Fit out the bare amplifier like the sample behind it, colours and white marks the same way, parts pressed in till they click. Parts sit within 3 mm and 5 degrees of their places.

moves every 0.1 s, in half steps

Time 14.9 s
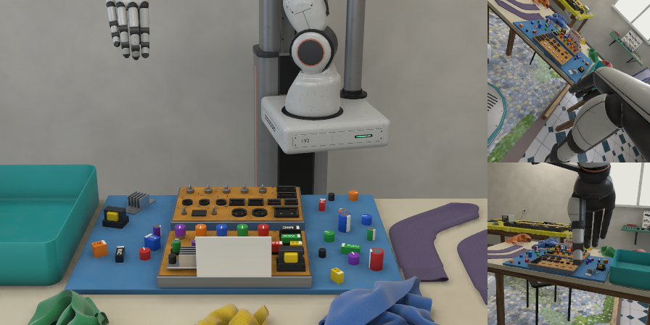C522 R428603726500600500518500402137t521485675i530648677m506649678r482650673l460647646e516523734

R502498498
B502495500
B506484500
B512469500
B516458501
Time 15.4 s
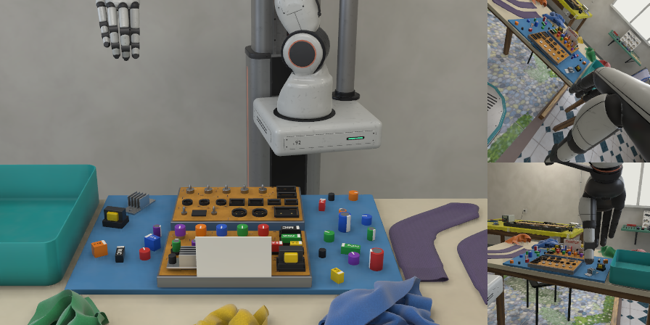C522 R420603721500600500518500402137t521484675i530648677m506649678r482650673l460647646e510523730

B518452501
B518454501
B516460500
B510473500
B504487500
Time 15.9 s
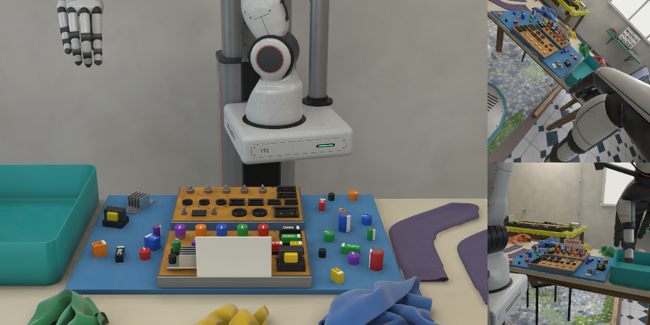C522 R400603708501600500519500402137t521484675i530648677m506649678r482650673l460647646e489523717

hold
hold
hold
hold
hold
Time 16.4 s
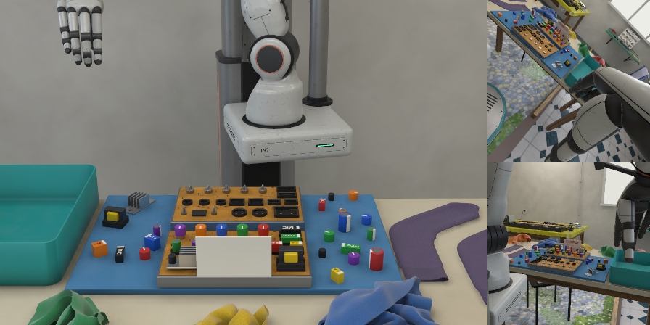C522 R401603709500600500518500402137t521484675i530648677m506649678r482650673l460647646e489523717

hold
hold
R502506498e500508500
R502520498e500522500
R502534498e500536500
R502544500e500542500
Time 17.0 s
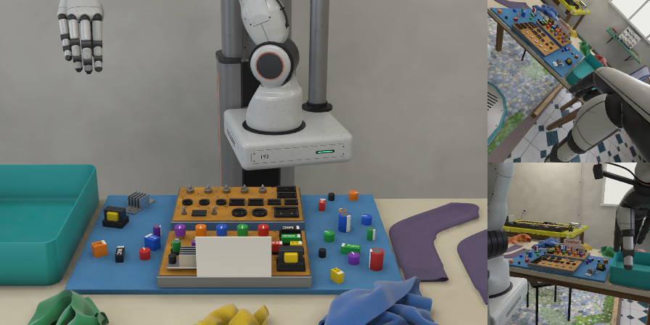C522 R401609709500600500518500402137t521484675i530648677m506649678r482650673l460647646e489527717

R502554500e498544500
R502550498e498542500
R502538498e500538500
R504536500e502538500
R504538500e502540500
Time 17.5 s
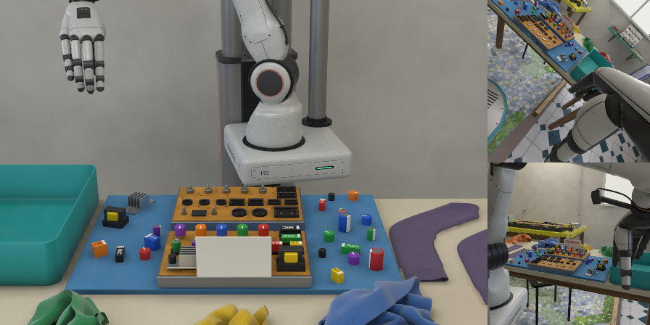C522 R401622709500600500518500402137t521484675i530648677m506649678r482650673l460647646e488538717

R502538498e500542500
R502536498e500540500
R502530498e502540500
R502516500e502528500
hold
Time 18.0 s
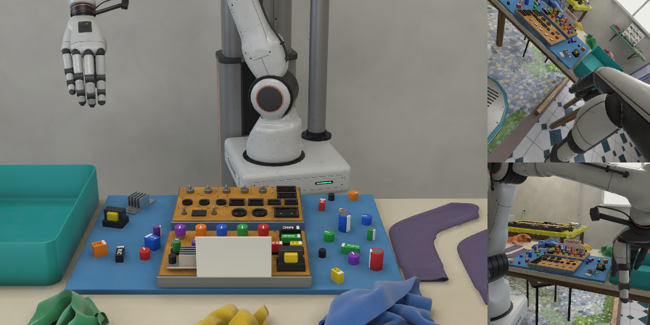C522 R401629709500600500519500402137t521484675i530648677m506649678r482650673l460647646e489549717

hold
hold
R502500498
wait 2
Ri501500500m501500500r500485502l500497502
Ri503500500m502500500r501441491l502469509
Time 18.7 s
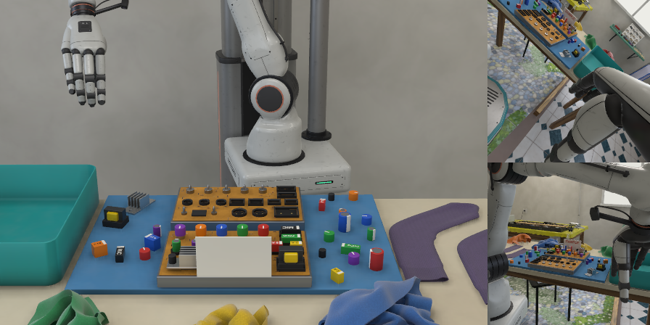C522 R401629709500600500518500402137t521485675i530648677m506649678r482641674l460645647e489549717

Rm503500500r502416458l509424494
Ri503501500r503428424l511413455
Rr501467433l506445433
Rr501493469l502484451
Rr501500496l499502478
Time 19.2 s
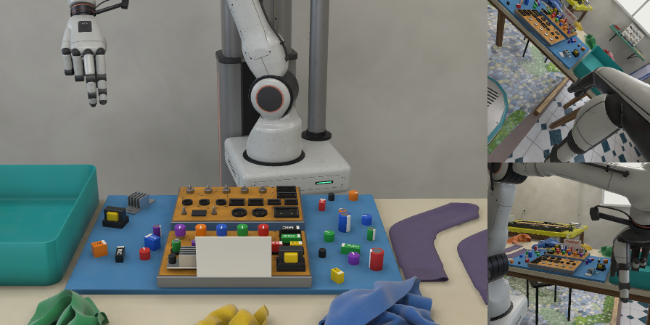C522 R401629709500600500518500402137t521484675i534648677m509649678r485556598l469555591e489549717

Ri500499500r501500496l501501493
R509500482500502500500t500506502i500494501m500494500
R519500457500504500500t500511502i500489501m500488500
R530498427500506500500t500511501i500493499m500488500l500500499
R541498401500508500500t500511500i500496498m500488500
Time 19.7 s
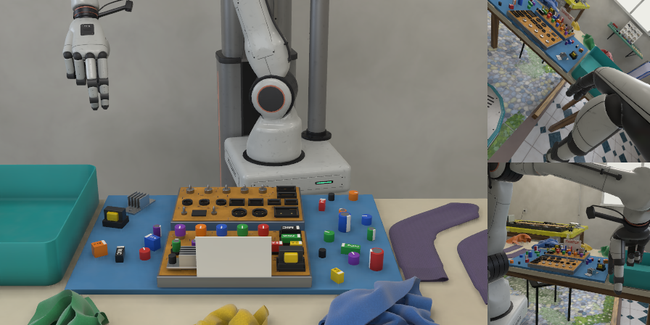C522 R405630697501600500515500401119t522496677i533635679m509637678r486557594l470555585e494547714

R546498388500510502500t500509499i500495498m500488500
R546498386498512502500t500511500i500489500m500488500
R546496386498512502500t500512500i500488500m500488500
R546498388498510502500t500512500i500487500m500488500
R546498386496510502500t500511500i500488500m500488500
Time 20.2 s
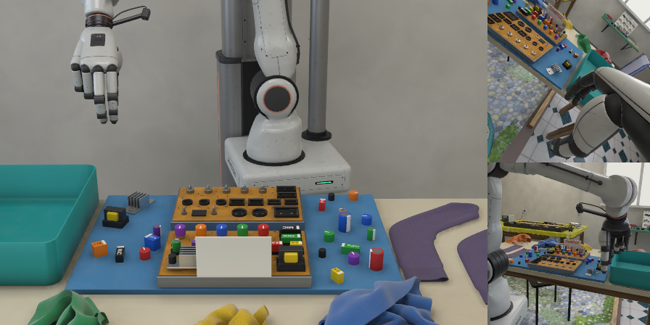C522 R417630666501600502504502400085t522513677i533619678m509618678r486557594l469555585e510544709

R546498386496510502500t500510500i500488500m500488500
R546496384496512502500t500510500i500488500m500488500
R548498384496512500500t500510500i500488500m500488500
R546498388496510500500t500509500i500488500m500488500
R546498386494510502500t500509500i500488500m500488500
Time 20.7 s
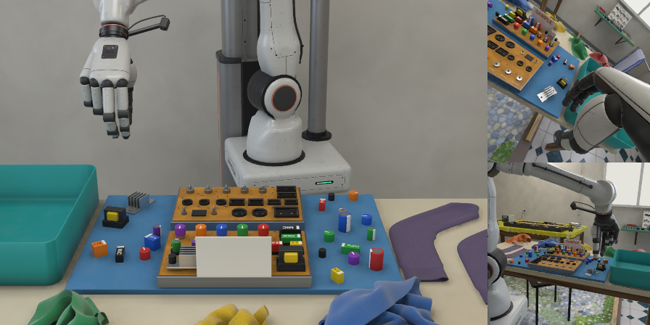C522 R430629634501600502494502400051t522528677i533600678m509599678r486557594l469555585e517544710

R546498386494512502500t500510500i500488500m500488500
R546498386496512502500t500510500i500489500m500495500
R544498386496510502500t500511500i500495500m500495500
R544498384494510502500t500503500i500499500m500499500
R546500386494512502500t500510497i499494498m500491497r500501498l501500498
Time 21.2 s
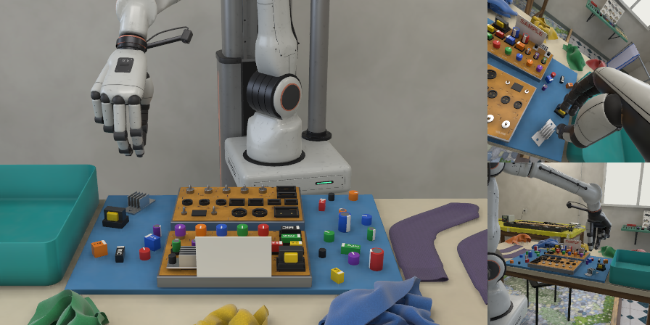C522 R442630603501600502483502401028t522540677i533589678m509589678r486557594l469555585e515544707

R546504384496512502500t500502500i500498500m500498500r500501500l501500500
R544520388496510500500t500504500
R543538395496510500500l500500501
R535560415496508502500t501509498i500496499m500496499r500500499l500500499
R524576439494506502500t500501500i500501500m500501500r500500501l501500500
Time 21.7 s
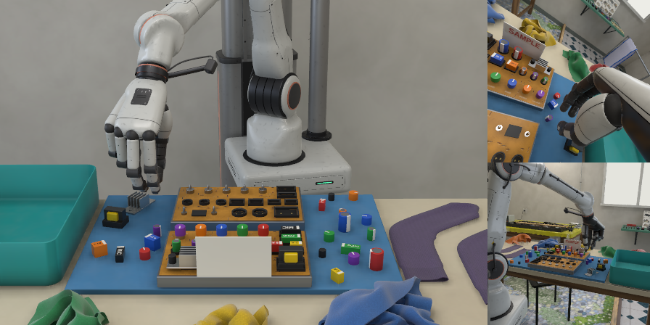C522 R452640576500600502474502403016t522548675i533585678m509585677r486557593l470555584e508546694

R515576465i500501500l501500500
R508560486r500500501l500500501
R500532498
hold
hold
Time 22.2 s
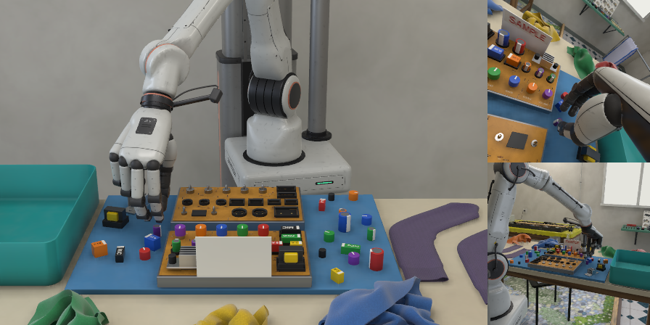C522 R454651572500600500473500404021t522546676i533587678m509588678r486557594l470555585e505547688

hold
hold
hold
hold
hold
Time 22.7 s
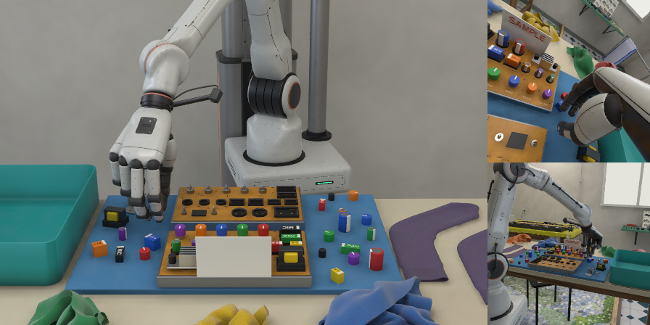C522 R454651572500600500473500404021t522546676i533587678m509588678r486557594l470555585e505547689

R486498500500492500500
R468498499500484500500
R446498496500474498500
R434500494500468498500
R446510496500474500500
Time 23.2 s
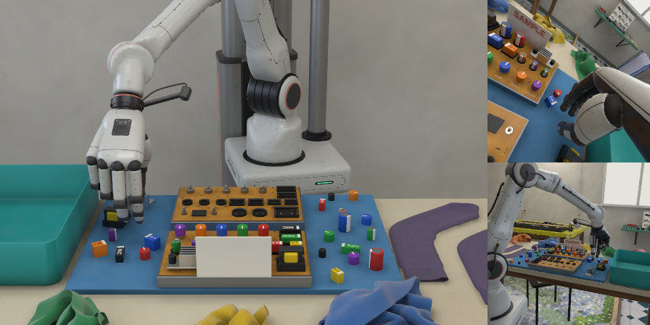C522 R441652571500600501494501400021t522545676i533587678m509588678r486557594l470555585e498550683

R468518497500484500500
R486514500
hold
hold
hold
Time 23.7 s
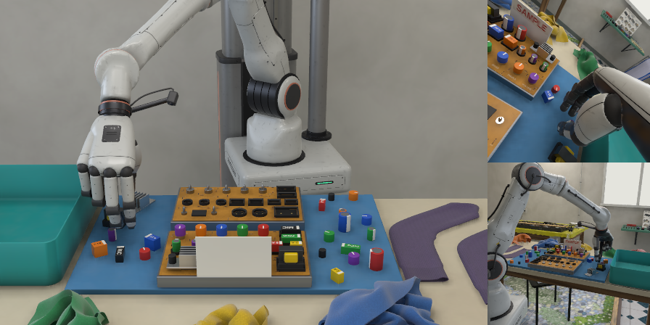C522 R438654571500600501498501400021t522545676i533587678m509588678r486557594l470555585e494552680

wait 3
R504498500
hold
R502498502
hold
hold
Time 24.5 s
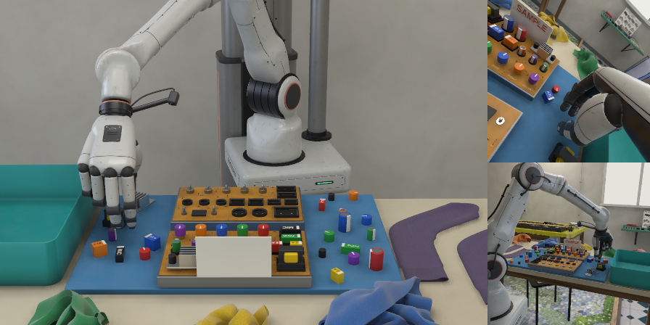C522 R439654571500600501498501400021t522545676i533587678m509588678r486557594l470555585e494552680

R496494500500512500500
R492490500500526500500
R492492500500538500500
R490498500500544502500
R488498498500546502500
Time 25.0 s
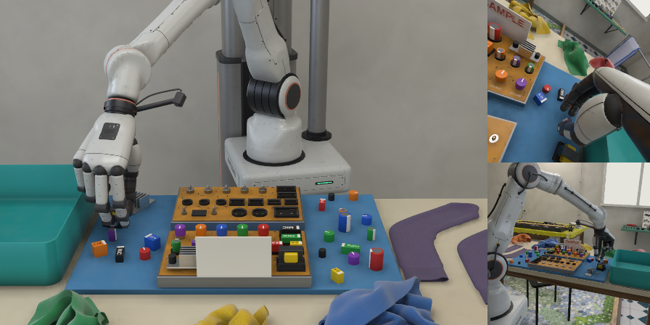C522 R436653571501600501472501404021t522545676i533587678m509588678r486557594l470555585e497551682

R490498498500542502500
R490498498500540502500
R490498498500538502500
R490498500500540504500
R490500500500538504500
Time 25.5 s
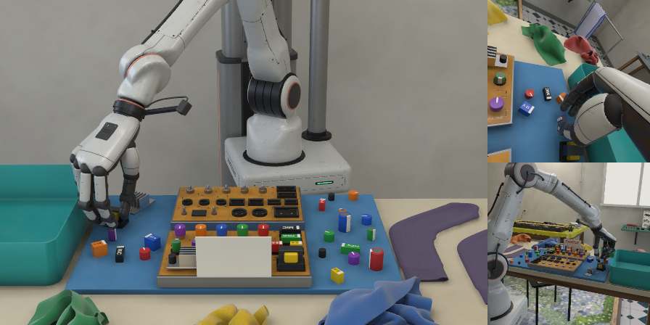C522 R433653570501600500437501422021t522545676i533587678m509588678r486557594l470555585e500550681

R490500498500532502500
R492502498502524502500
R496502500502516502500
hold
hold
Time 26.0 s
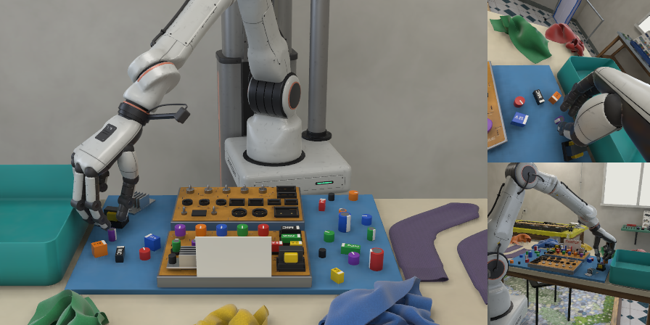C522 R431654570501600500423501436021t522545676i533587678m509588678r486557594l470555585e500551679

R502502502
R502514502500498502500
R500524502500496502500
R500524502
R500516502
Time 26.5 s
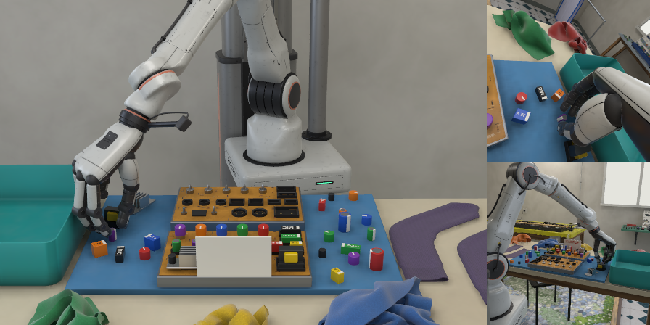C522 R431658570500600500424500435021t522545676i533587678m509588678r486557594l470555585e500552678

hold
hold
hold
R500502500t500505500i500495500m500495500
hold
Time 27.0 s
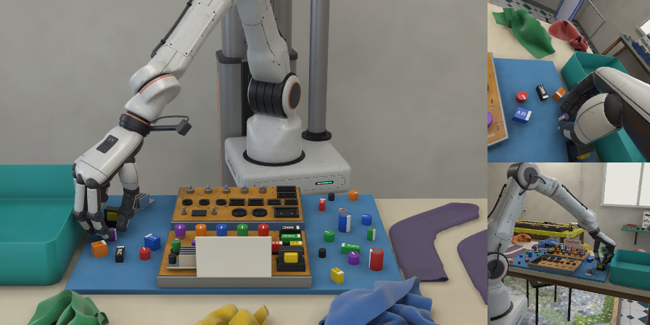C522 R431660570500600500424500435017t522548676i534585678m509586678r486557594l470555585e499552677

R502502502i500495500m500495500
Rt499504500i500495500m500495500
Ri500495500m500495500
Rt500504500i500495500m500495500
Rt500502499i500499499m500499499
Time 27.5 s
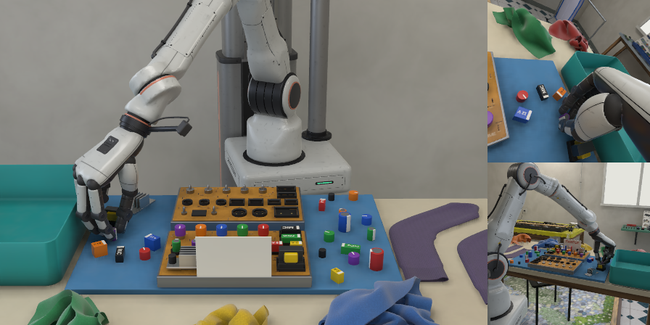C522 R432660570500600500424500435007t521551677i534579679m509580679r486557594l470555585e499552677

R500494502t501506498i499498499m500498498r500500498l501500498
R504470504500496500500t501509497i499497498m500497497r500500496l501501496
R510446508500490500500r500500496
R523444515500476500500i499495499m500496499r500500496l501501496
R533458523500462500500r500500496l501501496
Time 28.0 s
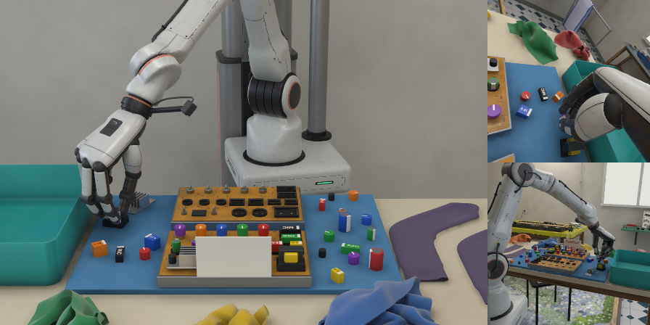C522 R435651572499600500434500425006t521552676i534580678m509580678r486557589l470557580e502550682

R537472527500458498500m500496499r500500496
R537484529500458498500r500501496l500501497
R537494527500458498500i499496498r500501496l500501497
R537498527500458498500
R541498529500454496500r499501496l500501497
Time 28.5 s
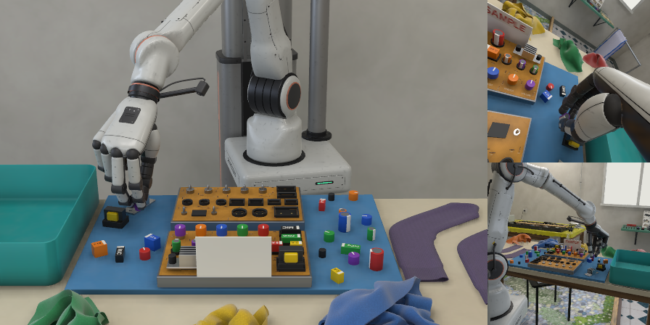C522 R445648579498600500469500405006t521552676i534579678m509579678r486558583l470558575e505546691

R543498531500454496500
R545500531500452498500
R547500532500448498500r500502498l500501498
R551500534500442496500
R553498536502440496500
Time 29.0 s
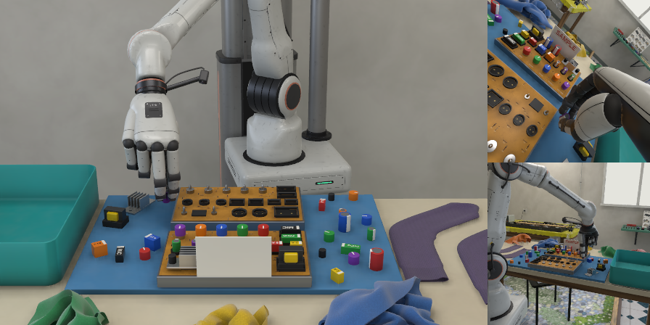C522 R458647587498600499519499402006t521552676i534579678m509579678r486560580l469560572e507545696

R555500540502436496500
R555500538502438496500
R555502538502438496500
R551504534504444496500
R539512529504456496500
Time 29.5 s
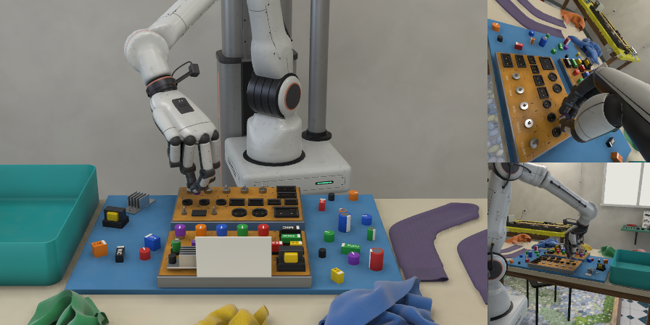C522 R473648597499600498568500427006t521552676i534579678m509579678r486560580l469560572e506546695

R525520517504472496500
R512520510504486498500
R504510504502494498500
hold
hold
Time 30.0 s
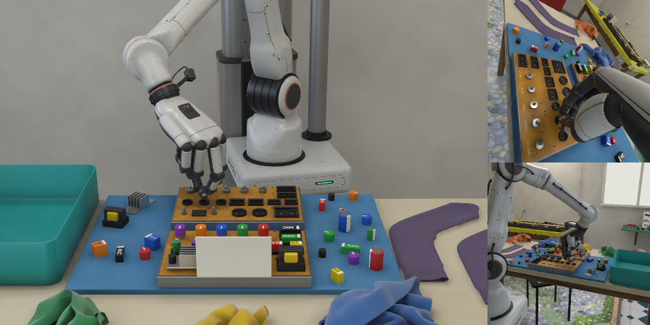C522 R475651599500600499575499434006t521552676i534579678m509579678r486560580l469560572e505546693

R502500502
hold
hold
R500500502
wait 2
R502500502500502500500
R502502502500510500500t502514496i499493498m499493497r500501501l501499501
R500504502498518500500t503523492i498489496m499489495
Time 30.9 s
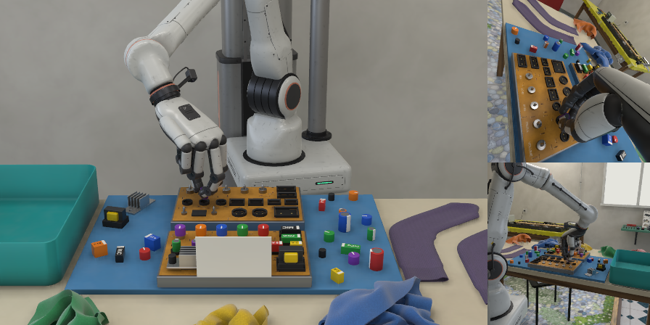C522 R475652599500600499573499432006t522553676i534579678m509579678r486560580l469560572e505546693

R500506502498514500500t503524491i497488495m499488494r499501500
R500508502t502524491i497486495
R500508502
R500506502t501521492i496484494m500493497l500500499
Ri495481493m500497500r500501499
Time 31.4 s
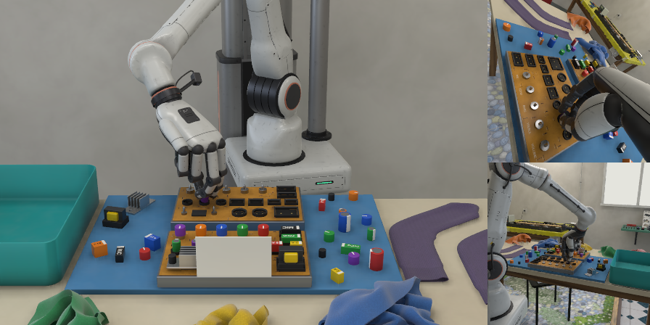C522 R475653599500600499568499427000t522558675i536581679m508571674r485561580l469559573e506546695

R502502500t502520492i495484494m500496498
hold
hold
R502498500500508500500
R502500500500516500500
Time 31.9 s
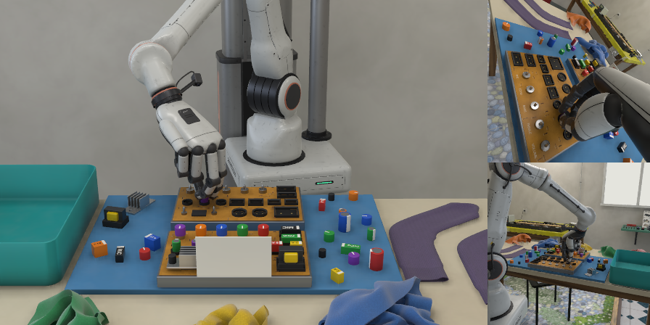C522 R475654599500600499567499426000t522558675i535582679m508571674r486561580l469559572e506546695

R502508502500512500500
R502514502
R502516502
R504518502
hold
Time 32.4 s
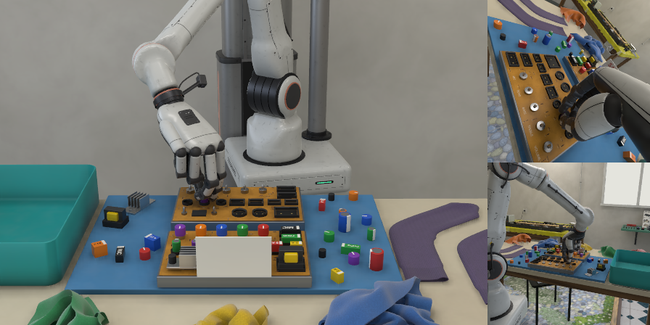C522 R475655599500600498563498422000t522558675i535581679m508570673r486561580l469559572e507545696

hold
R502508500
R502500500
R502500500
R502498500
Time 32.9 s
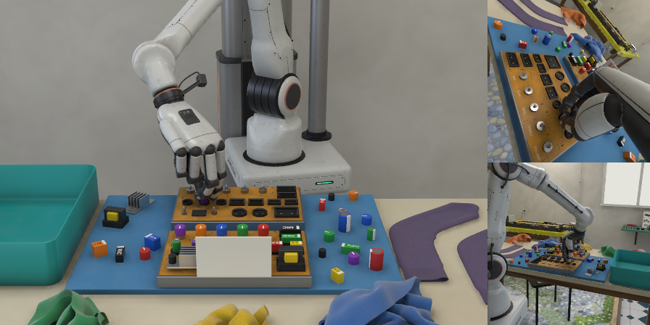C522 R475654599500600499563499422000t522558675i535581679m508571674r486561580l469559572e507545696

hold
hold
hold
R502500500t501510496i498492497m500498499
R502498500t500501500i500499500m500499500
Rt500499500i500501500m500501500
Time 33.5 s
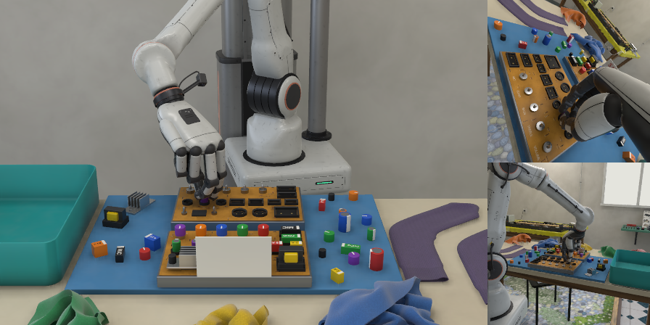C522 R475654599500600499563499422000t522557675i535583679m507570674r486561580l469559572e507545696

Rt500499500i500502500m500502500
Rt500498499i499502499m500504500
R502498500t500498500i499502500m500505501
R502496500t499493501i499503499m501511503r500497504l501498505
R502494502t499492501i499502499m501514504r500498504l501498504
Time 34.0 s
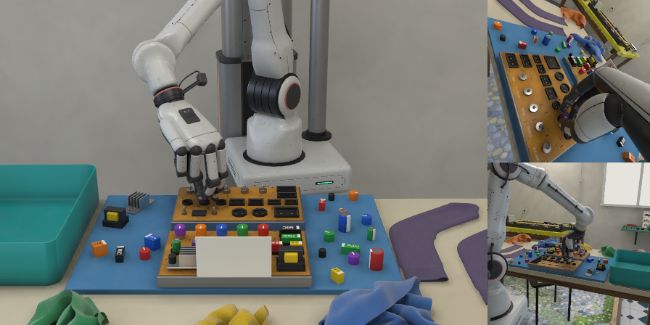C522 R475654599500600499563499422010t521551676i534586679m508579675r486560582l469558574e507545696

Rt499491501i499501499m502514504r500497509l501498508
R500498502t500497501i500499500m501508503r500499506
Rt500500501m500501501r500499504
Rm500497500r500500503l501500502
Rr500500503l500500502
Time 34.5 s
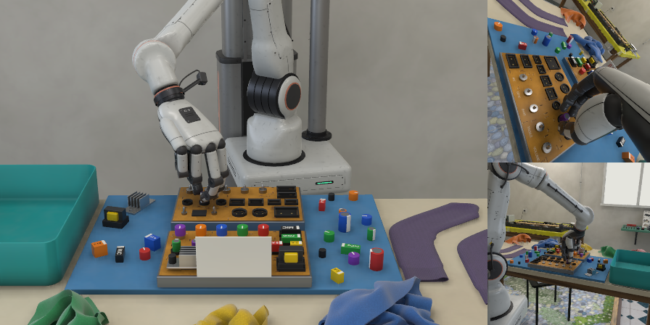C522 R475653599500600499563499422019t521547677i534586678m509586678r486558590l469556581e507545697

Rr500500503l500500502
R500498500r500500503l500500502
R498498500r500499502l501500502
Rr500499502
R500500500l501499501
hold
